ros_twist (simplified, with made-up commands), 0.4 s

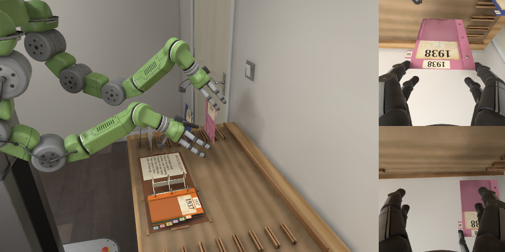R 630 -114 191, 84 5 -54, -6 100 1, 126, tips 19 -79 144, 18 79 144, -18 79 144, -18 -79 144. L 722 14 305, 60 5 -80, -6 100 1, 121, tips 18 69 146, 18 -68 146, -18 -58 148, -18 59 148. Base. Camera 427 -989 719, 16 87 -46, 98 -19 -1

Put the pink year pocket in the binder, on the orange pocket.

right_twist: {linear: {x: 0.017, y: 0.136, z: 0.042}, angular: {x: 0.05, y: -0.68, z: -0.01}}
right_gripper: {position: 0.126}
right_thumb: {thumb_x: 0.000, thumb_y: 0.000, thumb_z: 0.000}
right_index: {index_x: 0.000, index_y: 0.000, index_z: 0.000}
right_middle: {middle_x: 0.000, middle_y: 0.000, middle_z: 0.000}
right_ring: {ring_x: 0.000, ring_y: 0.000, ring_z: 0.000}
left_twist: {linear: {x: -0.036, y: -0.030, z: 0.031}, angular: {x: 0.00, y: -0.01, z: 0.00}}
left_gripper: {position: 0.106}
left_thumb: {thumb_x: 0.000, thumb_y: 0.000, thumb_z: 0.000}
left_index: {index_x: 0.000, index_y: 0.000, index_z: 0.000}
left_middle: {middle_x: 0.000, middle_y: 0.000, middle_z: 0.000}
left_ring: {ring_x: 0.000, ring_y: 0.000, ring_z: 0.000}
cmd_vel: {linear: {x: 0.000, y: 0.000}, angular: {z: 0.000}}
